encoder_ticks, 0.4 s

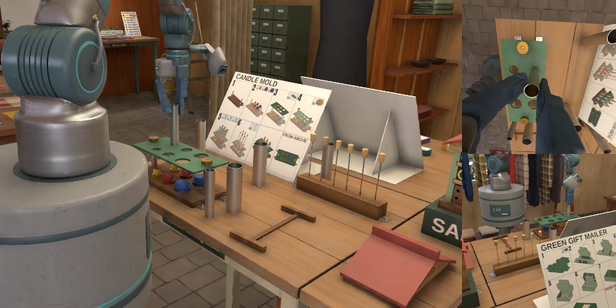R joints -57 37 102 0 42 137, 334 464 206, 0 0 -100, 98 17 0, 23. Torso joints 283. Base. Camera 60 -791 522, 31 89 -33, 95 -32 3
1401,2467,3205,2048,2522,3605,23,283,0,0,2048

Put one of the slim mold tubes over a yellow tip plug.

1401,2481,3208,2048,2504,3604,1,283,0,0,2048
